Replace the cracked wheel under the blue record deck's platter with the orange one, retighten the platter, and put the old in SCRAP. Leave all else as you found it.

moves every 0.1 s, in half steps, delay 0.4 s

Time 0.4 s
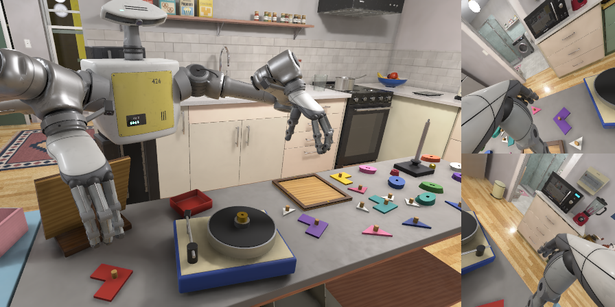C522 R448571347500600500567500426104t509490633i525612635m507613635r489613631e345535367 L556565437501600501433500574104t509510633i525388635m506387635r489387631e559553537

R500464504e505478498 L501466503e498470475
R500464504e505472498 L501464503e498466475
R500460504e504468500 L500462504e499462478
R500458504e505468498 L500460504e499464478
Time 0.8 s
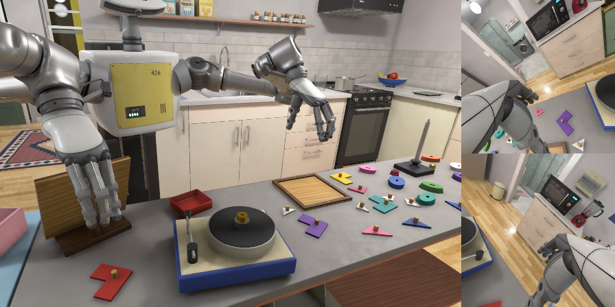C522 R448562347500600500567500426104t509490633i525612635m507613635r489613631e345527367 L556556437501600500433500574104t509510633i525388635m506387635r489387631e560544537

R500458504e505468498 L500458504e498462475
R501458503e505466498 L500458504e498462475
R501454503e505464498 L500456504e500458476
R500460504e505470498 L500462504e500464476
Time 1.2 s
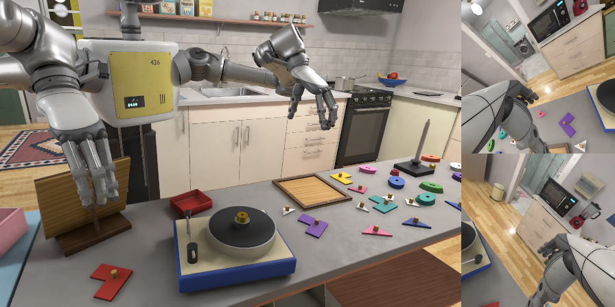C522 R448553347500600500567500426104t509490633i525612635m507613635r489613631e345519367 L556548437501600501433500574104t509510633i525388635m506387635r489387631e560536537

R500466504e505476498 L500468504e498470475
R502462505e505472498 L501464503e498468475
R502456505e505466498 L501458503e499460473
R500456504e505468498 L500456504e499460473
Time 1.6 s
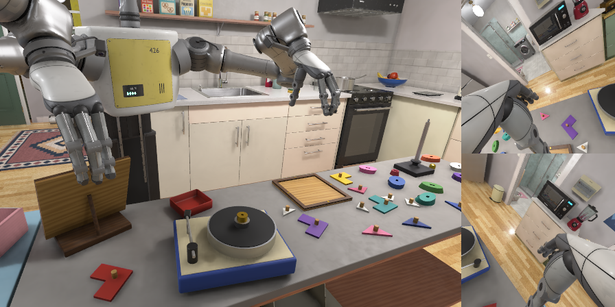C522 R448544347500600500567500426104t509490633i525612635m507613635r489613631e345509367 L556538437501600500433500574104t509510633i525388635m506387635r489387631e560526537

R500456504e505468498 L499458506e498462475
R500456504e505466498 L500456504e498460475
R500454504e505466498 L500456504e499458473
R500458504e503466499 L500460504e498460475
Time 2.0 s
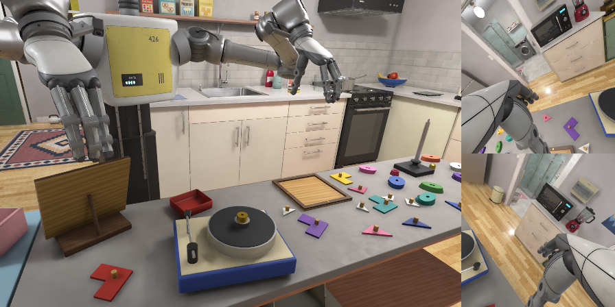C522 R448535347500600500567500426104t509490633i525612635m507613635r489613631e346501367 L556529436501600501433500574104t509510633i525388635m506387635r489387631e560518537

R500468504e503470499 L500470504e497466477
R500478504e503482499 L500480504e498478475
L500490504
R502496505
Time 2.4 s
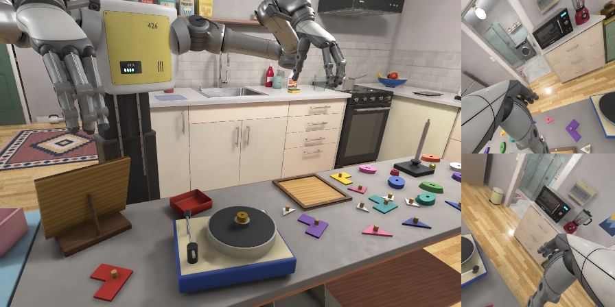C522 R448525347500600500567500426104t509490633i525612635m507613635r489613631e345491367 L556519437501600501433500574104t509510633i525388635m506387635r489387631e560508537

hold
hold
hold
L493510497499510502500t500499500i500501500m500501500r500501500
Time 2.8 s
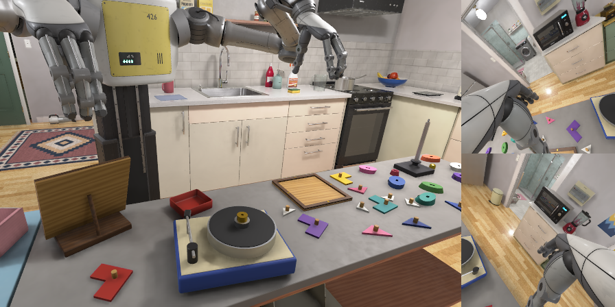C522 R448522347500600500567500426104t509490633i525612635m507613635r489613631e345485367 L556516437501600501433500574104t509510633i525388635m506387635r489387631e559502538

L483524488499522502500t501496501i500504501m500504500r500504500
L472542474497536501500t501493501i500507501m500508500r500508500
L462554463497550501500t501491500i500509500m500510500r500510500
L451566453500562500500t502490500i500511500m500511500r500511500
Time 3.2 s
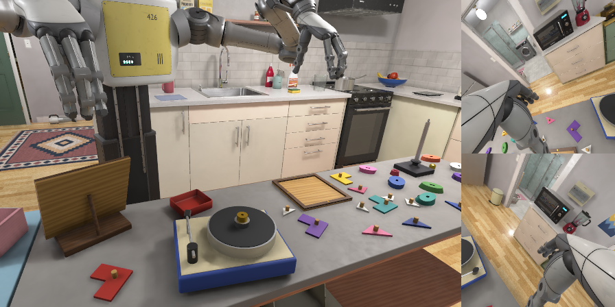C522 R448521347500600500567500426104t509490633i525612635m507613635r489613631e345485367 L556516436500600500434500575104t509510633i525388635m506387635r489387631e559502538

L447574447498570499500t502490500i500510499m500511500r500511500
L444576444497572501500t502490500i500510500m500511500r500511500
L444576445497572501500t502490500i500510500m500511500r500511500
L444576445497572501500t502489500i500510500m500511500r500511500
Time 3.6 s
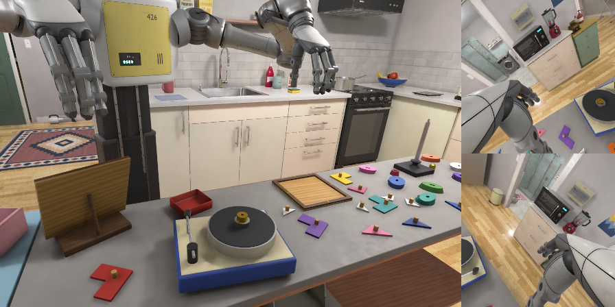C522 R448521347500600500567500426104t509490633i525612635m507613635r489613631e345485367 L548526429500600500461500592088t510501634i525397636m506396635r489396631e558508537

L444576445497572501500t502490500i500511500m500511500r500511500
L444576445497572501500t502490500i500511500m500511500r500511500
L444576445499572502500t501491500i500505500m500505500r500505500
L444576445500572500500t500498500i500505500m500504500r500504500
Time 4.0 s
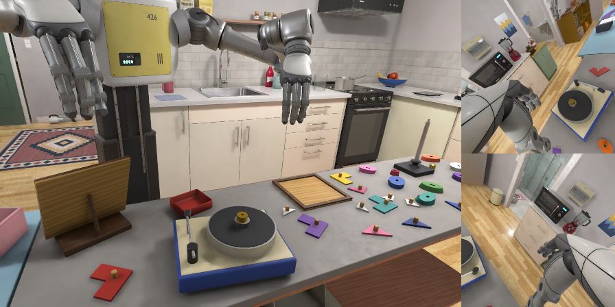C522 R448521347500600500567500426104t509490633i525612635m507613635r489613631e345485367 L536542416500600500514500599063t512489634i525410636m506410635r489410631e556516529

L444576445498572499500t500498500m500502500
L446578449498574499500t500499500
L453580454498572499500t501489498i500506499m500504499
L466578469497566501500t500498500i500501500m500501500
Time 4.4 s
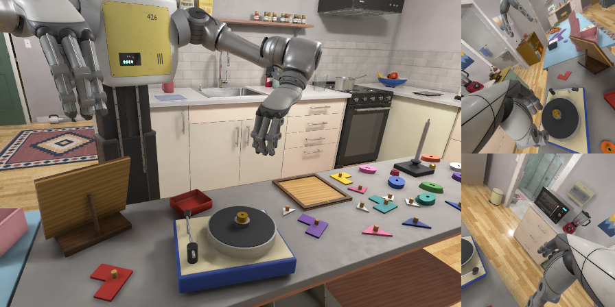C522 R448521347500600500567500426104t509490633i525612635m507613635r489613631e345485367 L524560403500600501564500577040t514477634i525421636m506421635r489421631e551520513

L480574486498558499500i500499500
L491556500498542499500m500498500
L496534505498526499500m500499500
L498516508498512499500
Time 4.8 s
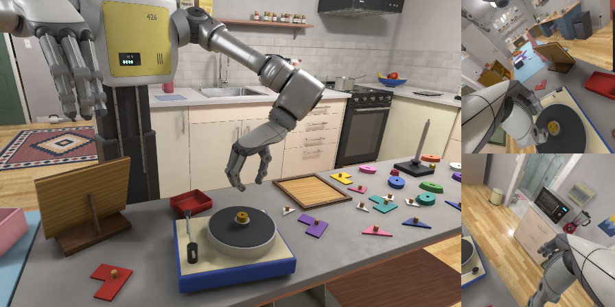C522 R448521347500600500567500426104t509490633i525612635m507613635r489613631e345485367 L513578392499600501595500532031t515472633i525426635m506425635r489422631e540523489

L499504506
hold
hold
hold
